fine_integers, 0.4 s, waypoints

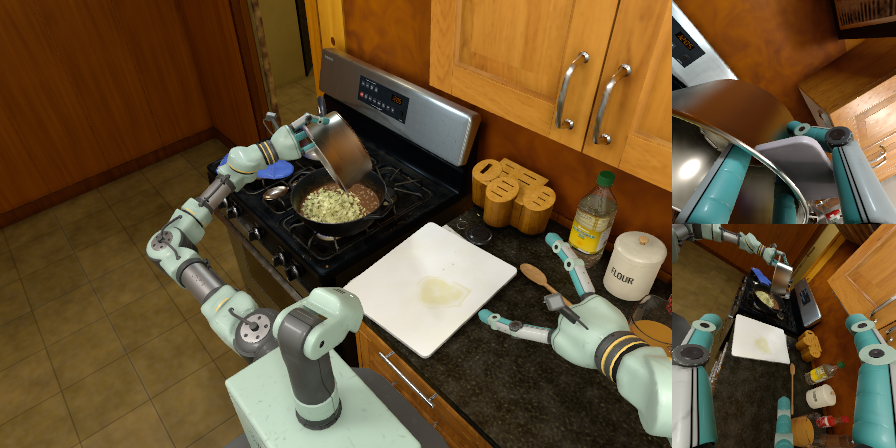R 348 -112 465, 29 91 -30, 95 -27 13, 142, tips 0 -82 147, 71 41 147, -71 41 147. L 490 630 375, 97 -20 15, -15 0 99, 0, tips 0 11 144, 5 -2 147, -4 -2 147. Camera -143 -381 1061, 40 65 -65, 80 -59 -9
34773,-11182,46499,-16328,-13687,-13195,14210,0,-8181,14669,7070,4080,14674,-7069,4080,14675,48961,62974,37457,11967,9491,11357,0,0,1137,14438,541,-151,14730,-359,-173,14722

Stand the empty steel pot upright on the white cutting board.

34751,-11203,46491,-16318,-13683,-13205,14210,0,-8180,14669,7068,4079,14675,-7068,4079,14675,51015,54881,36808,16848,10292,8227,3757,0,-1119,12891,-2974,1691,11404,3111,1764,11266
